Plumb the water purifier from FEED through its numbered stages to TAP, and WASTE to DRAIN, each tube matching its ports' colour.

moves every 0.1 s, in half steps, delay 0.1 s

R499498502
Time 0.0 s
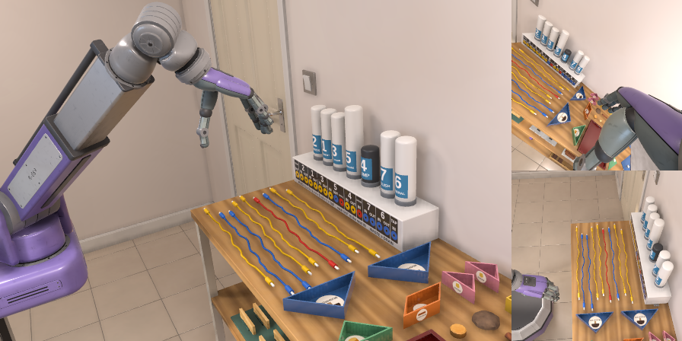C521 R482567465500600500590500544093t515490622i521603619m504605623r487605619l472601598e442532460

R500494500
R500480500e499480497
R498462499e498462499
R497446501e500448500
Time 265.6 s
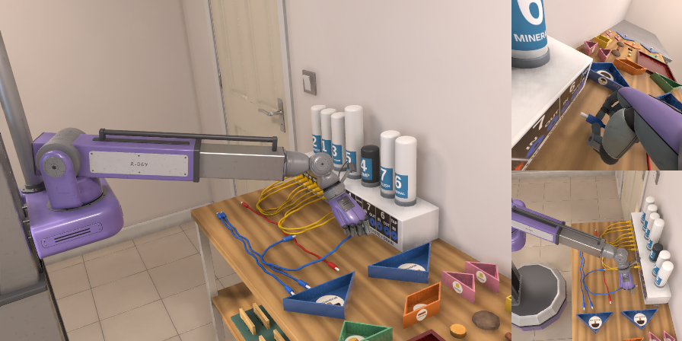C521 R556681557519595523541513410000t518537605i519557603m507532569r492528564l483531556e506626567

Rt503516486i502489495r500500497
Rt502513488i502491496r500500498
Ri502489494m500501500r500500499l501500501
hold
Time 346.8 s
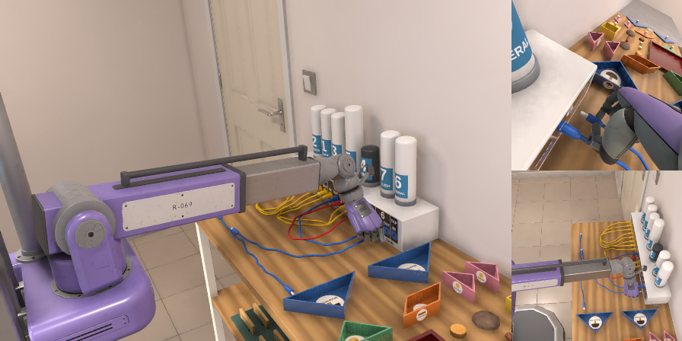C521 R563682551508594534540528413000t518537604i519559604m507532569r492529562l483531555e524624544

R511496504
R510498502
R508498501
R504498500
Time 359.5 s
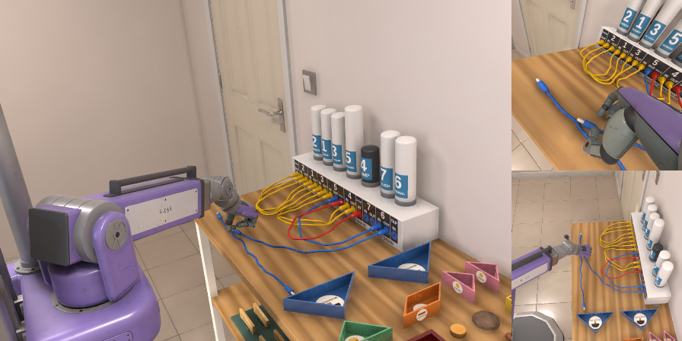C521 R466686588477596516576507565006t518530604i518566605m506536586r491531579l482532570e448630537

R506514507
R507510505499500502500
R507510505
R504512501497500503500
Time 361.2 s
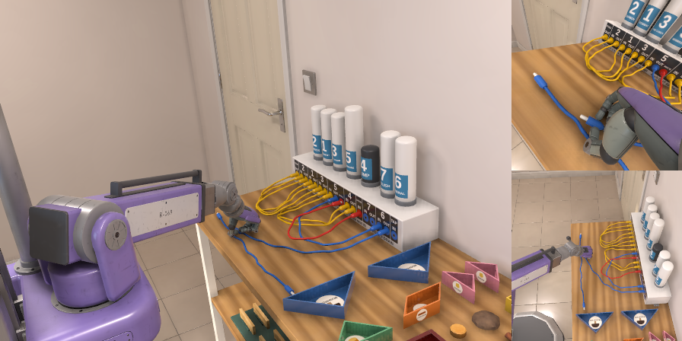C521 R467691590475596514575510565002t518529604i519558603m506536586r491531579l482532570e451633540

Ri501496499
Rt500505499i501496498r500500499
Rt501517493i503487491m501499497r500499496l501499498
Rt503526485i505480482m501498496l501499496
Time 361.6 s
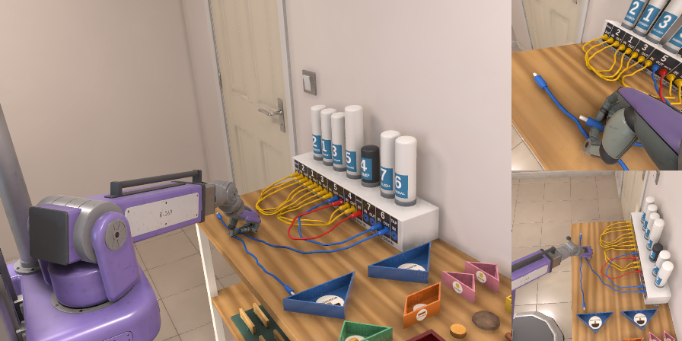C521 R467691590475596514575510565000t518531604i520555603m506536586r491531578l482532570e451633540

R501500498t503529481i506477478m501498496r500499496l502499496
Rt503528479m500498496r500499496l502500496
Rm500498496r500499496l502500496
Rt503528478i506476477m500499496r500499496l501499496
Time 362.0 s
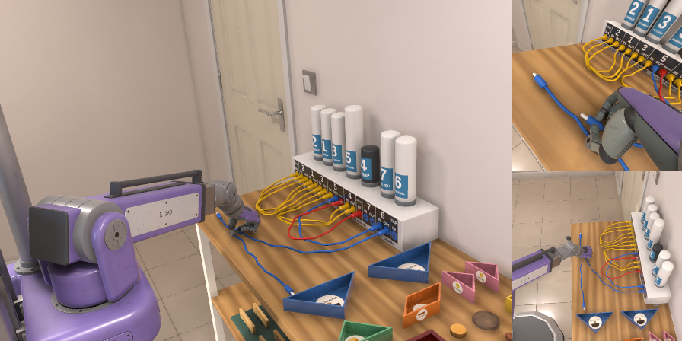C521 R467690590475596515575510565000t519534605i519555603m507534581r492530574l483531565e451633540

Rm500499496r500499496l501499496
Rt503527477i507476476m500499496r500499496l500499496
Rt503527478l500500498
Rt502522484i504482484m500500501r500501500l500501502
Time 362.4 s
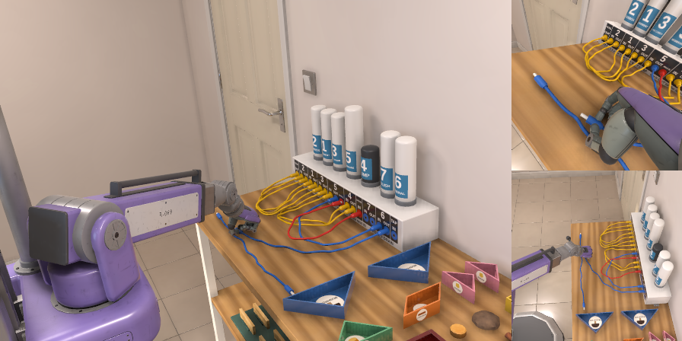C521 R467690590475596515575510565000t519535606i519555604m507532576r492529570l484530560e451633540

Rt500507493i501497496m500502505r500502505l500501505
Rt499496499i499509501m500502506r500502506l499502510
Rt498493500i498511502r500500505
Rt498491501i498510502m499501503r499501503
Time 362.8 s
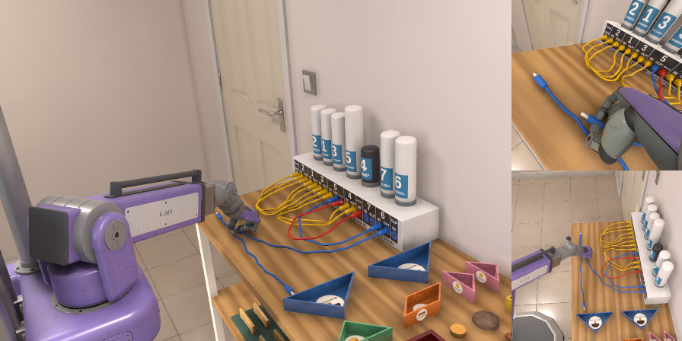C521 R467690590475596515575510565000t519536604i519559603m507534580r492530574l483531564e451633540

Rt499494500i499506501m499501503r499501502
Rt499496499m500501503l500501502
Ri499503502m500501503
Rt499499500i499503502m500501503
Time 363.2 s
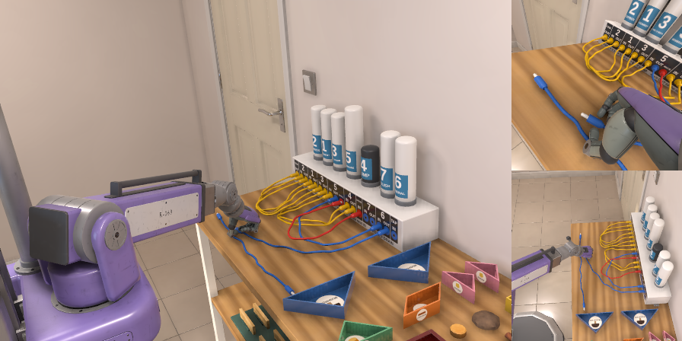C521 R467690590475596515575510565008t517527604i518566604m506535584r491531578l482532569e451633540

Rt499500500m500501502l500500501
Rt500502500
Ri499503502
R501500498499500502500t501502500
hold
Ri499503502
R501502498
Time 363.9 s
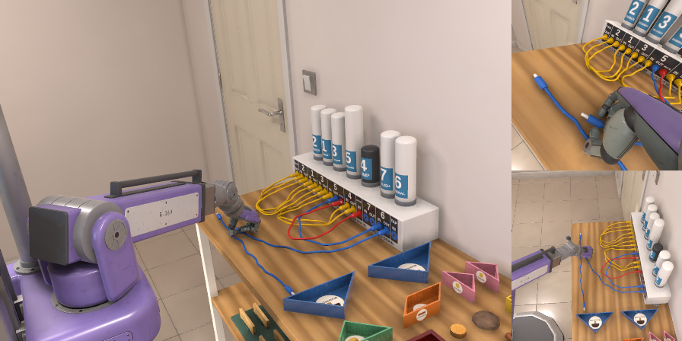C521 R467690590474596514575510565006t518529604i518566604m507536587r491532578l482532570e451633540

R501500498i499503502
R501496498i499503503
R501490498
R503482497
R507474492
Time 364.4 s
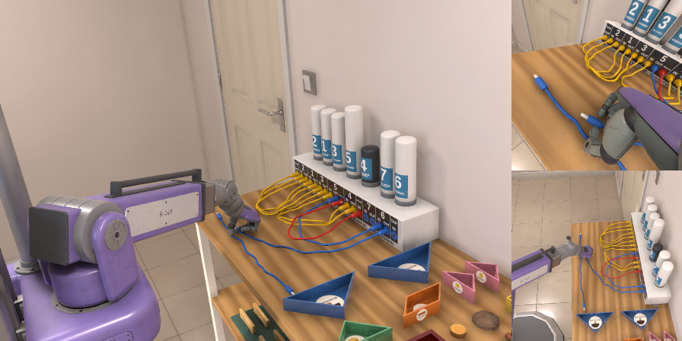C521 R467689590474596514575511565008t518530604i517568607m507536587r491532578l482532570e451631540

R511466487i501498498
R513464483
R513468483
R510474485i500499499
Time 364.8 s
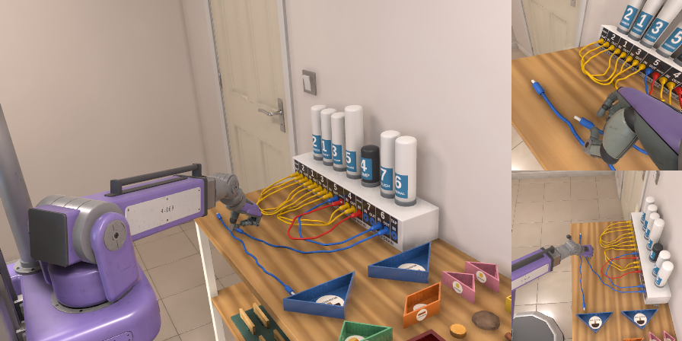C521 R469683587474596514575510565007t518529604i518567605m507536587r491532578l482532570e452626538

R509484486
R507490492
R504494495
hold
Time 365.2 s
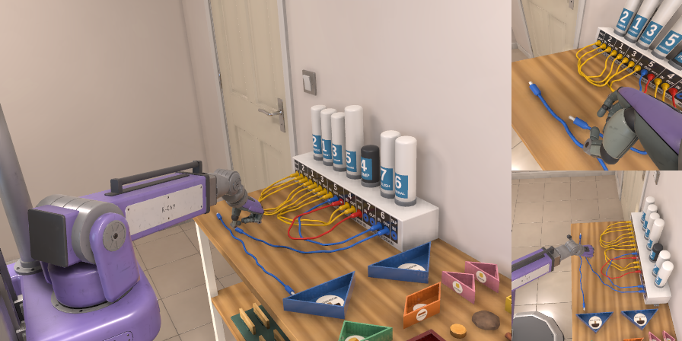C521 R471681586474596514575511565007t518530604i518566605m507536587r491532578l482532570e453625536

hold
hold
R497504503
R493510506
R487522512500502500500
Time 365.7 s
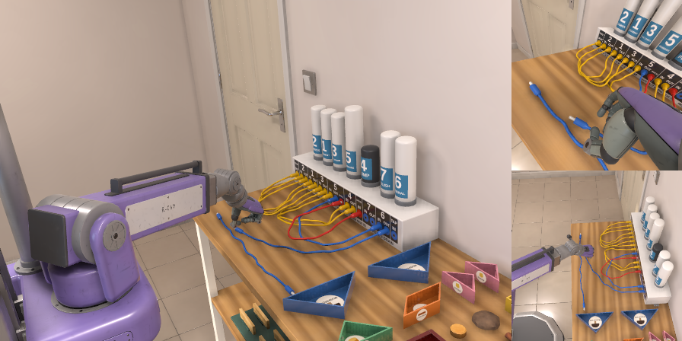C521 R470681587474596514575511565007t518530604i518566605m507536587r491532578l482532570e453625537

R484528515500504500500
R484530513
R490528509
R494524504
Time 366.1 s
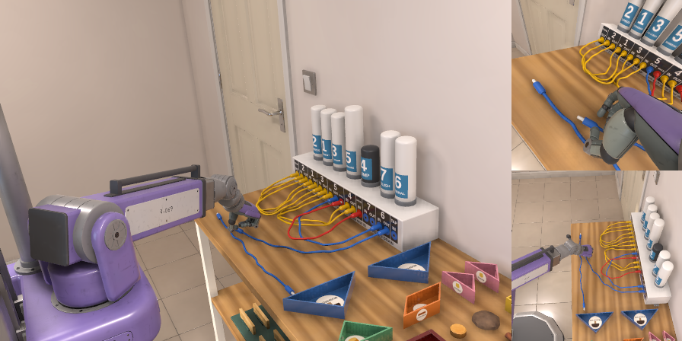C521 R467687589474596515576511564007t518530604i518566605m507536587r491532578l482532570e451630540

R497522501
R501514498
R501510498
hold
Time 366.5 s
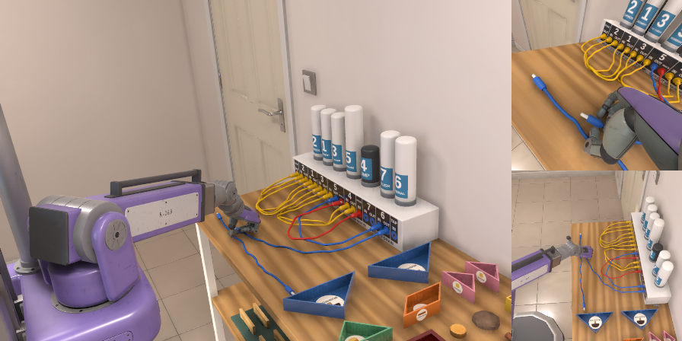C521 R467690590474596515576510564006t518530604i518566604m507536587r491532578l482532570e451633540

hold
Rt500501500i500500501
Rt500504500i500496500
Rt500504500
Rt500504500
Rt500503500i500496500
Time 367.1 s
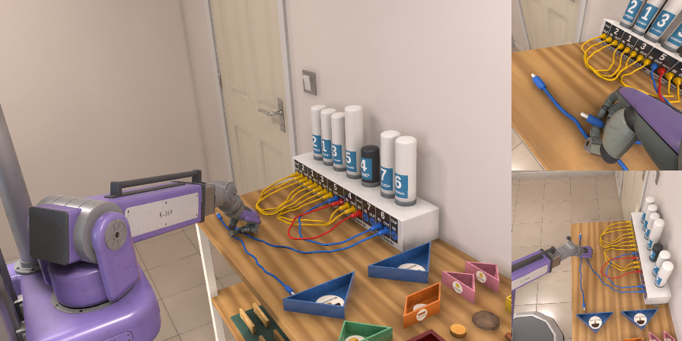C521 R467691590475596515576510564002t518532604i518562603m507536587r491532578l482532570e450633540

Rt500503500
Rt500503500i501496500
Rt500505497i501496498
Rt501516491i503486491m500499497r501499496l501499498
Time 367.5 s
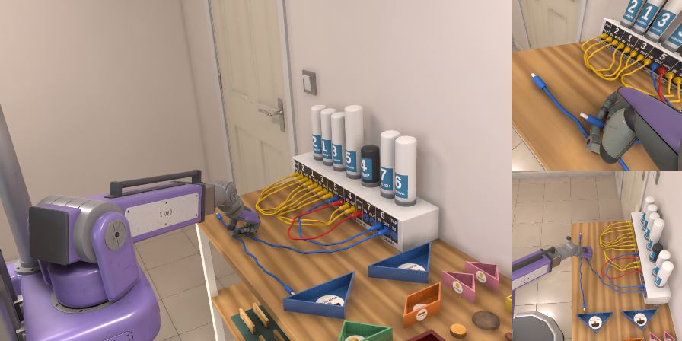C521 R467691590474596515576511564000t518533605i519559604m507536587r491532578l482532570e451633540

Rt503526482i505478482m500498496l502499496
Rt504528480i506477479m500498496r500499496
Rm500498496r500499496l502500496
Rt504528478i505479481m500498496r500499496l501499496
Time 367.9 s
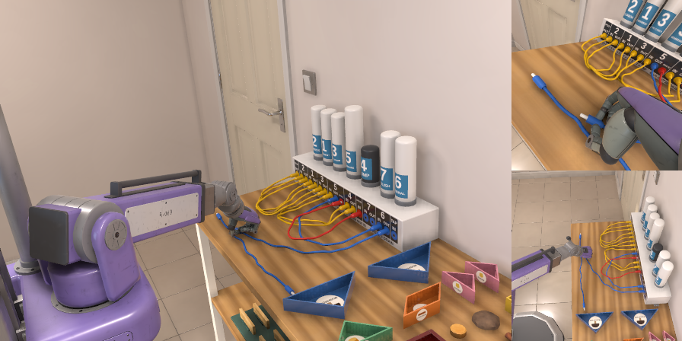C521 R467691590474596515576511564000t518535604i520556602m507534583r492531575l483531566e450633540

Rt504528478m500499496r500499496l501499496
Rm500499496r500499496l501499496
Rt504528477i505478481m500499496r500499496l501500496
R501498498m500499496r500499496
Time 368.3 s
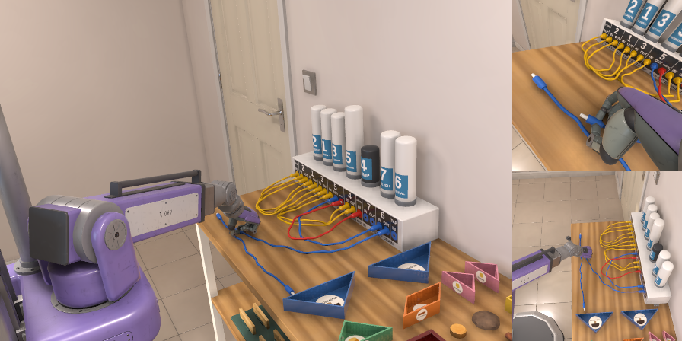C521 R467691590474596515576511564000t517536605i520556602m507533578r492529571l484530561e450633540

R501494498m500499496r500499496l500500498
R501486498i506477479m500499496r500500496l500500498
R501472498
R505456498500504500500t505528476m500500497r500500497l500501499
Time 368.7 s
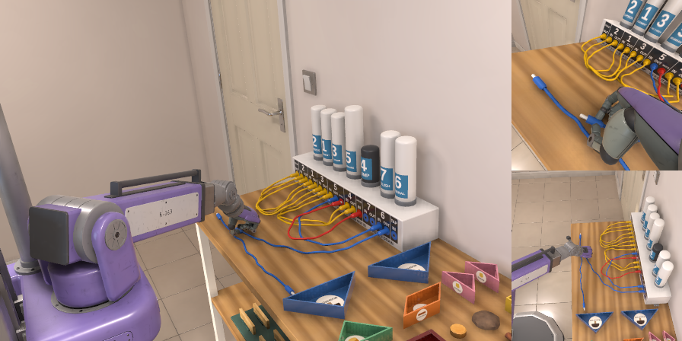C521 R467689590474596515576511564000t517536605i519557603m507531573r492529567l483530558e450631540

R510446495500508500500
R523444490500516500500m500501498r500500497
R540446485499528502500
R557454479499542502500
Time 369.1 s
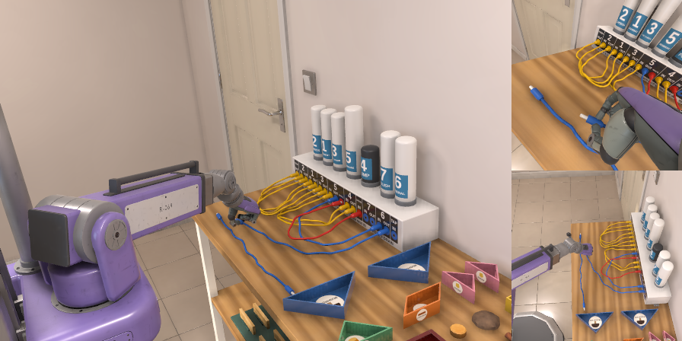C521 R470680589475596516581511558000t517536605i519557603m507532571r492529565l483531556e451623539

R571466476499554502500
R579476472499560502500
R584484470499562504500
R584490470499562504500
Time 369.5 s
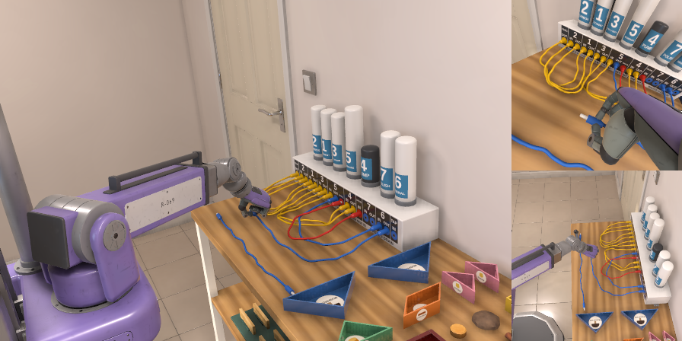C521 R483673585480595524595513527000t517536605i519557603m507532570r492529564l483531556e457618540

R586494470499564502500
R585498472499564502500
R583500472499562502500
R583500472499562502500
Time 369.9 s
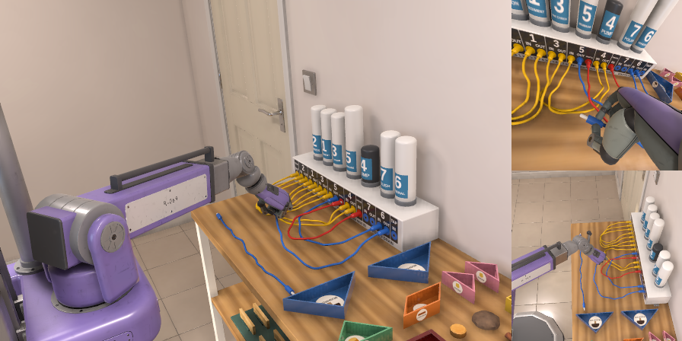C521 R500672580489595530598516487000t517536605i519557603m507532570r492529564l483531556e466618544

R584500470499564502500
R585500472501564503500
R585500472501564503500
R583502472501562503500
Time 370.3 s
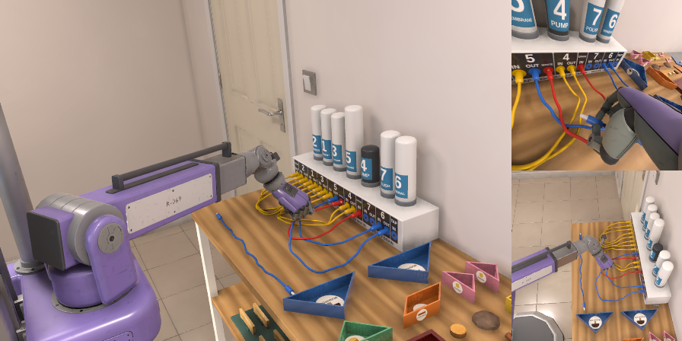C521 R516673574500594533584518449000t517536605i519557603m507532570r492529564l483531556e478618550

R583502472501562503500
R582506475501558503500
R580510481502552501500
R573518489502542501500
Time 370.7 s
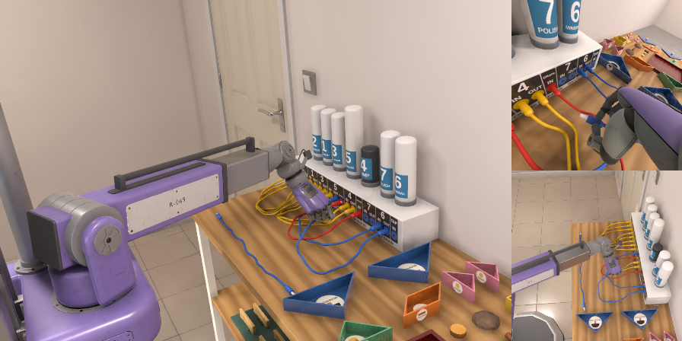C521 R533674570511594532557520420000t517536605i519557603m507532570r492529564l483531556e494619555

R566524499502530501500
R559526507500518500500
R549526512
R536522513
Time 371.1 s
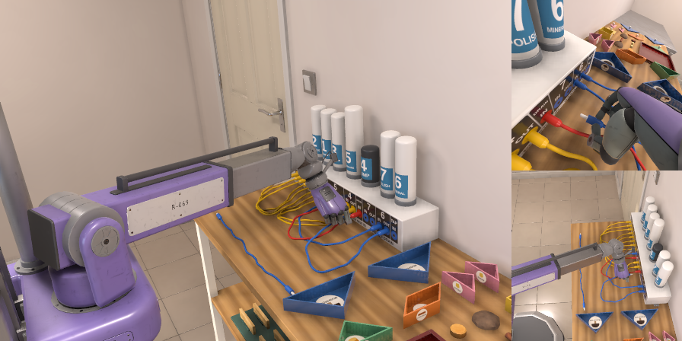C521 R546678570517594530541521411000t517536605i519557603m507532570r492529564l483531556e507623560

R524516509
R514508503
R504502500
hold
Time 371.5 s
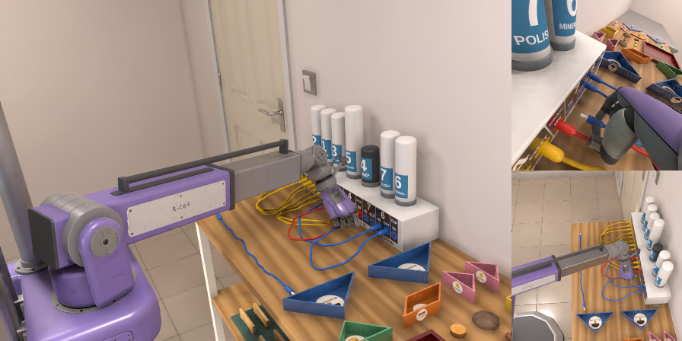C521 R550682572517594530541521411000t517536605i519557603m507532570r492529564l483531556e510625562

hold
hold
hold
R499496497
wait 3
R509500499501504498500
R517502500501506498500
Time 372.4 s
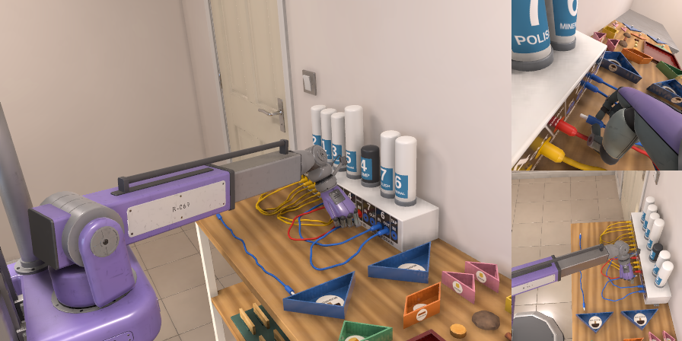C521 R550682572517594530540521411000t517536605i519557603m507532570r492529564l483531556e510625562

R523502502501508496500
R519498505503506497500
R515498506503504499500
R513496505
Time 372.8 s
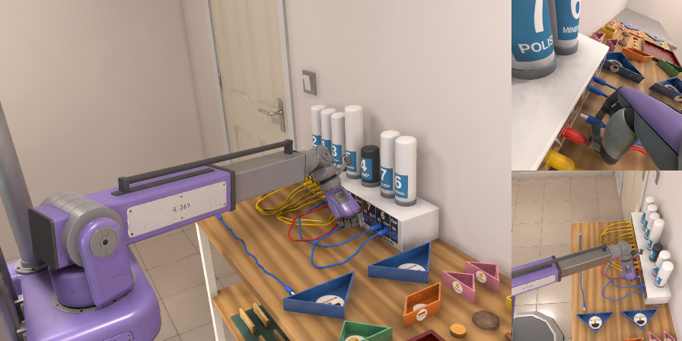C521 R554682573520593530537521410000t517536605i519557603m507532570r492529564l483531556e514626564

R509498504
R507496503
R504498500
hold
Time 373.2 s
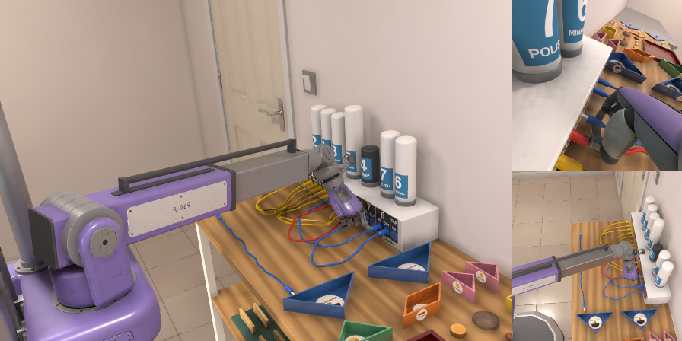C521 R556682574520593530537521409000t517536605i519557603m507532570r492529564l483531556e515626565

hold
hold
R504498501
R507496503
R511496504500502500500
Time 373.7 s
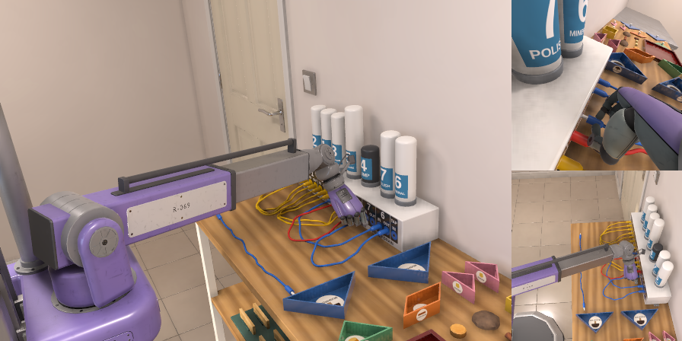C521 R556682574520593530537521409000t516537605i519557603m507532570r492529564l483531556e516626565

R511498504500504500500t504522483i505481485
Rt501508495i501493496r500500499
R504498500t501500500i500501500r500500501
Rt501499500r499500500
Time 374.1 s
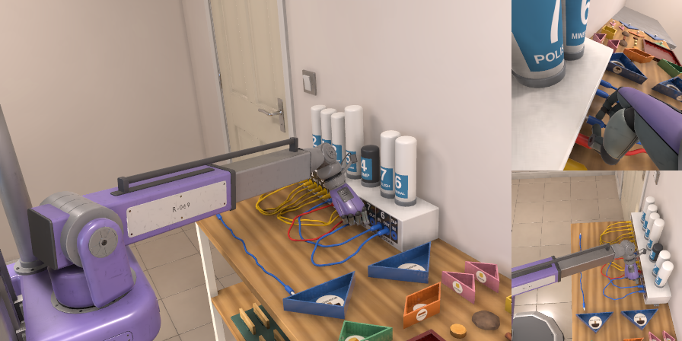C521 R557682575521593530535521409000t515536605i519559604m507532570r492529564l483531556e517626566

Rt501498500r500500499
Ri500499500r500500499
Rt502496501i500501500
Rt502493500i499506501m500500503r500500503l500499504
Ri499507501m500501507r500499505l500500504
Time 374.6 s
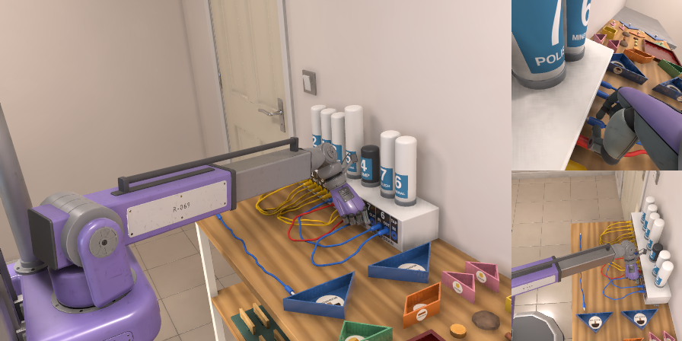C521 R558681575520593530535521409000t516533605i519561604m507532571r492529565l483531557e517626566

Rt503493500i499504501m500500509r499502509l499501507
Rt503495499m500503510r499502507l500500505
R492502499494496504500i500499500r499503507l500501509
R484502496488490510500t501498499m500502505r500502505l500501507
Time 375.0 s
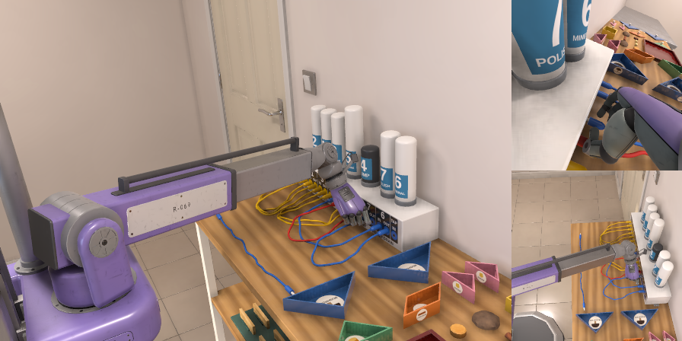C521 R558682575520594529536521409007t519528603i518565605m507534582r491530574l482531565e518626566

R481500493484488513500t499499500m499501503r500501503l500501502
R481500493486488514500t498500500m499501503r500500501l500501502
R487500495490492509500t498501500m499501503l500501502
Rt498502500m500501502
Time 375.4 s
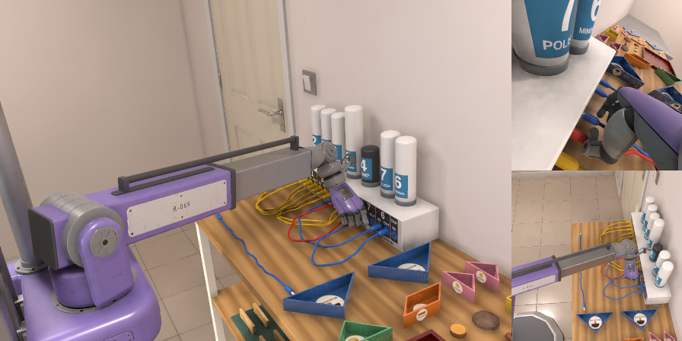C521 R554682574510597522541516410007t518528603i518565605m506535585r491531578l482532569e518625568

Rt499503500
Rt499500502i500498500m500501501l500500501
Rt500503501i501495499
Rt500504501
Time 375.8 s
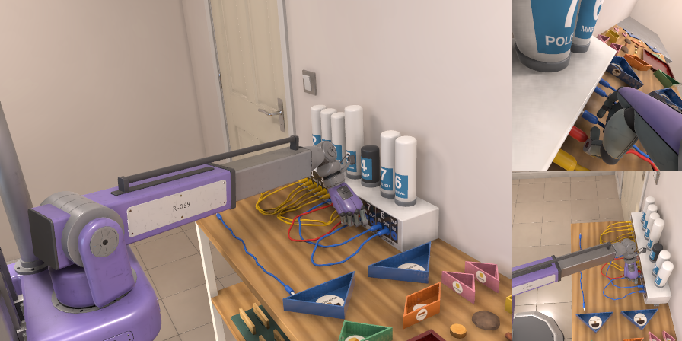C521 R554682574510597521541516410005t517529604i518563605m506536587r491531578l482532570e517625568

Ri501495499
Rt500504500i500495499
Rt500503500i500495499
Rt500503500i500500499
